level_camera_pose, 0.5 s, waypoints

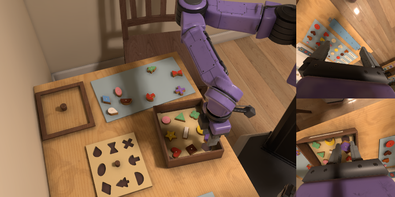R 189 816 475, 0 100 0, 21 0 -98, 30. L 319 666 187, 0 100 0, 80 0 -59, 94. Base. Camera 1694, 0 80 61, 100 0 0
R547704369500600500521500402030 L580666297500600500580500441094 B500500500

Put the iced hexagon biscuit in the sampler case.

R547713369500600500521500402025
